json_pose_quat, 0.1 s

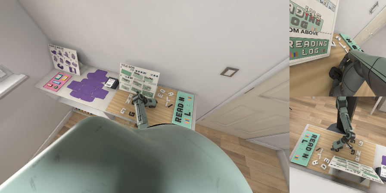R 466 294 17, 0 0 -100, 80 -60 0, 27, tips 22 25 129, 22 88 130, 8 53 89, -13 48 80. Base. Head 41 58. Camera 82 44 937, 40 34 -85, 65 -76 0
{"arm": {"position": [0.466, 0.294, 0.017], "rotation": [0.001, 0.895, 0.446, -0.001], "gripper": 0.027, "thumb": [0.022, 0.025, 0.129], "index": [0.022, 0.088, 0.130], "middle": [0.008, 0.053, 0.089], "ring": [-0.013, 0.048, 0.080]}, "base": [0.000, 0.000, 0.000], "head": [0.708, 1.018]}

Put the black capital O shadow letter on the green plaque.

{"arm": {"position": [0.466, 0.295, 0.014], "rotation": [0.000, 0.894, 0.447, -0.001], "thumb": [0.022, 0.025, 0.128], "index": [0.022, 0.088, 0.131]}}
